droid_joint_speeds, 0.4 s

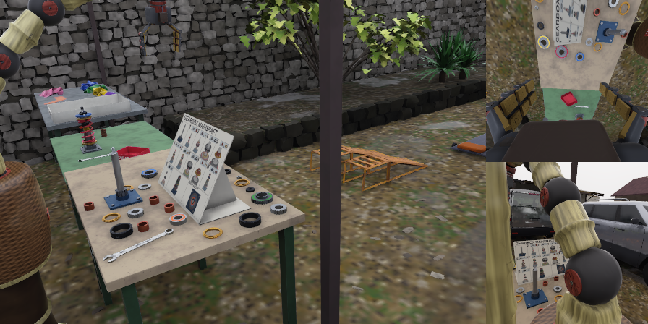R joints -10 41 -2 45 10 96 92, 744 180 537, -3 17 -98, -99 -17 1, 132. Torso joints 263. Base. Camera 319 -1499 670, 38 86 -35, 90 -43 -7

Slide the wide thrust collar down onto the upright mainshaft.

[0.01, -0.21, 0.14, 0.33, -0.01, -0.22, -0.23, 0.30, 0.000, 0.000, 0.000, 0.000]
